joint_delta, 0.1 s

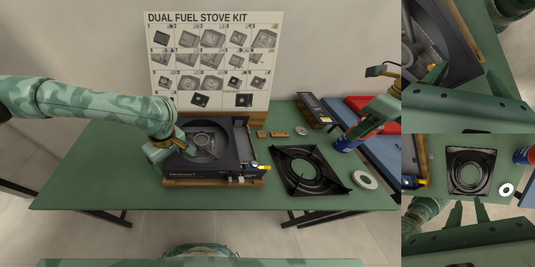R joints 64 78 -38 114 146 -142 70, 394 -419 254, 0 -1 -100, 33 -94 1, 27. L joints 101 31 -104 121 113 -93 -17, 382 97 130, 0 0 -100, -71 71 0, 87. Torso joints 314. Base. Head 0 50. Camera 153 0 545, 64 0 -76, 0 -100 0

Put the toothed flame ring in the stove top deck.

L503501502501504499499500 B500500500
